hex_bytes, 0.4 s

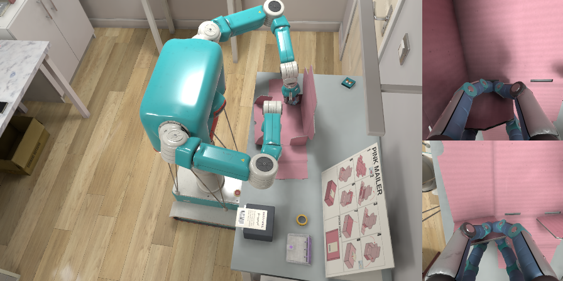R 100 1299 794, 0 100 1, 65 1 -76, 1, tips 0 -7 123, 7 0 123, 0 8 122, -9 0 123. L 218 1333 1011, 12 99 -2, -78 8 -62, 2, tips 0 7 123, 6 0 122, 0 -9 122, -7 0 122. Base. Camera 2160, -11 85 52, 99 12 0

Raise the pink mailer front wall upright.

8EA8D089F8067F5800FFF800800800800800800800800800800800800800800800800800800FFF800800800800800800800800800800800800800800800
